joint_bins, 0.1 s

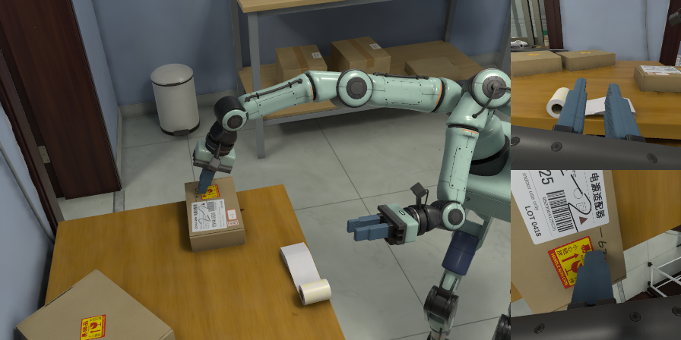R joints 47 49 24 31 -35 60 104, 430 -672 66, 26 -30 -92, 60 -69 40, 0. L joints -81 86 -56 105 -162 71 23, 407 -259 95, 75 -65 10, -63 -76 -18, 25. Torso joints 274. Camera 1183 48 875, -65 -47 -60, -55 83 -6

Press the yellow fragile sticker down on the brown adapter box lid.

128 128 128 129 128 127 128 0 128 128 128 128 128 128 128 67 128
